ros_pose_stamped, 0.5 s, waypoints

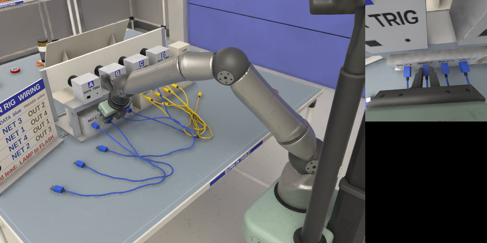R 688 261 65, 60 0 -80, 0 -100 0, 15. Base. Camera -270 861 752, 58 -60 -54, -73 -68 -2
pose: {position: {x: 0.6877, y: 0.2606, z: 0.0646}, orientation: {x: 0.949, y: -0.001, z: 0.316, w: 0.002}}
gripper: {position: 0.0148}
base: {forward: 0.0000, left: 0.0000, turn_left: 0.000}

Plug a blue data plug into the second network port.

pose: {position: {x: 0.6921, y: 0.2602, z: 0.0642}, orientation: {x: 0.946, y: 0.004, z: 0.324, w: -0.004}}
gripper: {position: 0.0000}
base: {forward: 0.0000, left: 0.0001, turn_left: 0.000}
